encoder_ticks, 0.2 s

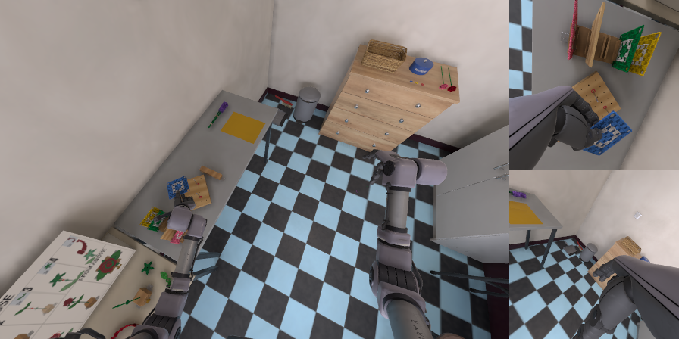R joints 24 25 91 25 -78 1, 592 -425 1120, 0 0 -100, 100 0 0, 96, tips 15 -12 123, 26 105 124, 5 106 125, -16 106 122, -40 102 103. L joints -14 2 101 -24 -55 -139, 427 396 973, 82 52 -22, 20 10 98, 0, tips 15 -40 124, 21 -54 125, 5 -54 125, -12 -42 56, -28 -40 50. Torso joints 656. Base. Camera 222 8 1749, 44 6 -90, 13 -99 0
2325,2329,3086,2327,1155,2054,96,15,-12,123,26,105,124,5,106,125,-16,106,122,-40,102,103,1889,2075,3193,1772,1426,471,0,15,-40,124,21,-54,125,5,-54,125,-12,-42,56,-28,-40,50,656,0,0,2048

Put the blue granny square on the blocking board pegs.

2326,2329,3085,2327,1155,2054,96,15,-12,123,26,105,124,5,106,125,-16,106,122,-40,102,103,1891,2057,3065,1609,1605,558,0,19,-66,111,20,-39,119,5,-42,118,-12,-42,56,-27,-40,51,656,0,0,2048
